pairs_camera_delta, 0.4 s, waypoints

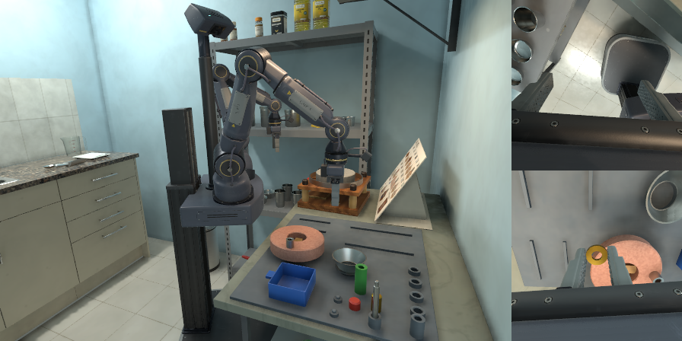R 250 93 940, 5 97 25, -30 25 -92, 27. L 107 -120 1598, 5 97 25, 6 25 -97, 110. Base. Camera 503, -5 -97 -25

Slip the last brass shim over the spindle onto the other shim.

R: position x=+40 y=-74 z=+148 rotation rx=+0.0 ry=-6.4 rz=-1.9 grip=-26 | L: position x=+0 y=+0 z=+0 rotation rx=-0.1 ry=+0.0 rz=+0.0 | base forward=+0 left=+0 turn_left=+0.0
